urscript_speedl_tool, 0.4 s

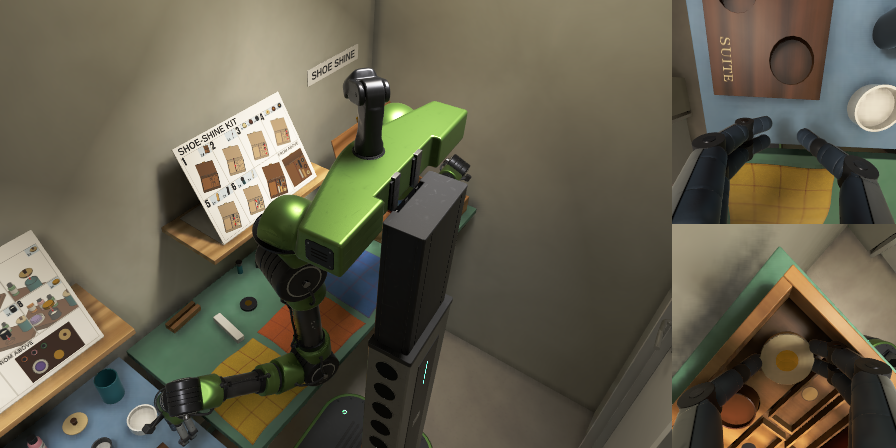R 460 1358 1694, 12 99 0, 19 -2 -98, 49, tips 0 -31 144, 12 34 146, -12 35 146. L -392 1300 688, -2 100 -4, -77 1 64, 27, tips 0 23 145, 12 -21 146, -12 -22 147. Base. Camera 2240, 0 66 75, 100 0 0

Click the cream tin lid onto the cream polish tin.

speedl(in_tool([0.005, -0.003, -0.029, 0.00, 0.00, 0.00]), a=5) # right
rq_move(186) # right
set_thumb([0.000, 0.000, 0.000]) # right
set_index([0.000, 0.000, 0.000]) # right
set_middle([0.000, 0.000, 0.000]) # right
speedl(in_tool([-0.002, 0.000, -0.001, 0.00, 0.00, 0.00]), a=5) # left
rq_move(200) # left
set_thumb([0.000, 0.000, 0.000]) # left
set_index([0.000, 0.000, 0.000]) # left
set_middle([0.000, 0.000, 0.000]) # left
set_base([0.000, 0.000, 0.000])
